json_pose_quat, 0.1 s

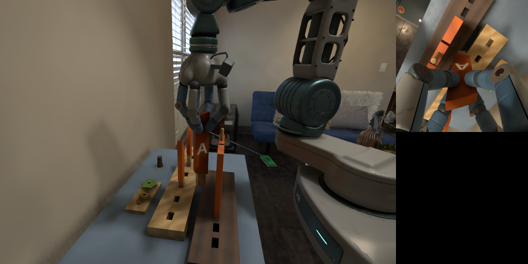R 408 -72 265, 1 -1 -100, 97 -26 1, 18, tips 0 -18 156, 18 0 156, 0 19 156, -19 0 156. Base. Camera 374 371 405, 9 -94 -34, -100 -10 1
{"arm": {"position": [0.408, -0.072, 0.265], "rotation": [0.007, 0.794, 0.608, -0.002], "gripper": 0.018, "thumb": [0.000, -0.018, 0.156], "index": [0.018, 0.000, 0.156], "middle": [0.000, 0.019, 0.156], "ring": [-0.019, 0.000, 0.156]}, "base": [0.000, 0.000, 0.000]}

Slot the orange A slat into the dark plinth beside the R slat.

{"arm": {"position": [0.405, -0.045, 0.267], "rotation": [0.001, 0.738, 0.675, 0.000], "gripper": 0.003, "thumb": [0.000, 0.002, 0.144], "index": [-0.014, 0.000, 0.133], "middle": [0.000, -0.014, 0.133], "ring": [0.014, 0.000, 0.133]}}
